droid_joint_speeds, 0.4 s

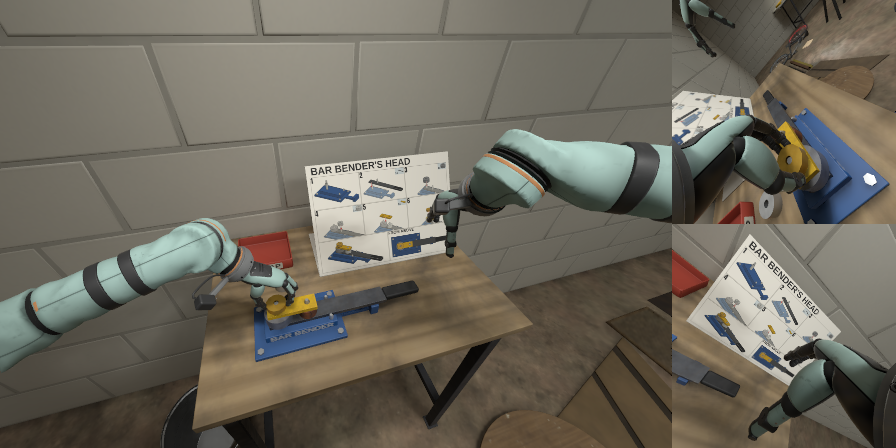R joints 106 76 -85 116 -130 81 -133, 526 -201 244, 0 0 -100, 100 0 0, 81, tips 13 -10 103, 18 89 104, 3 90 105. L joints 59 57 -49 107 107 -73 1, 480 121 96, 0 1 -100, -28 96 1, 36, tips 12 -15 104, 18 -64 105, 3 -63 105. Torso joints 231. Base. Camera 159 -1 549, 79 -1 -61, -1 -100 0

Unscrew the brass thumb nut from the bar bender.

[0.01, 0.01, 0.00, 0.00, 0.01, 0.01, -0.01, 0.00, 0.000, 0.000, 0.000, 0.000, 0.000, 0.000, 0.000, 0.000, 0.000, 0.11, -0.04, -0.26, 0.61, -1.37, -0.72, 3.27, 0.76, 0.003, -0.041, -0.013, -0.001, 0.031, -0.009, 0.002, 0.017, -0.005, -0.004, 0.000, 0.000, 0.000]
